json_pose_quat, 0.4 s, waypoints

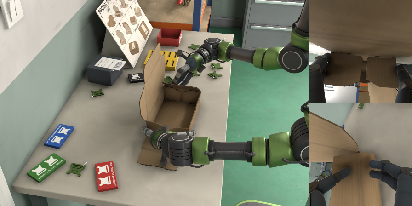R 521 -175 70, 53 63 -57, 0 -67 -74, 38, tips 0 -29 130, 12 26 131, -12 26 131. L 485 47 25, 3 -86 -50, 100 3 0, 126, tips 0 90 136, 12 -74 145, -12 -82 143. Base. Camera 278 985 868, 21 -77 -60, -97 -26 -1
{"right": {"position": [0.521, -0.175, 0.070], "rotation": [0.388, -0.879, 0.109, -0.253], "gripper": 0.038, "thumb": [0.000, -0.029, 0.130], "index": [0.012, 0.026, 0.131], "middle": [-0.012, 0.026, 0.131]}, "left": {"position": [0.485, 0.047, 0.025], "rotation": [0.357, 0.603, 0.623, -0.348], "gripper": 0.126, "thumb": [0.000, 0.090, 0.136], "index": [0.012, -0.074, 0.145], "middle": [-0.012, -0.082, 0.143]}, "base": [0.000, 0.000, 0.000]}

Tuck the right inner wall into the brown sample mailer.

{"right": {"position": [0.521, -0.167, 0.054], "rotation": [0.225, -0.922, 0.081, -0.304], "gripper": 0.037, "thumb": [0.000, -0.027, 0.129]}, "left": {"thumb": [0.000, 0.089, 0.137], "index": [0.012, -0.072, 0.147], "middle": [-0.012, -0.081, 0.143]}}
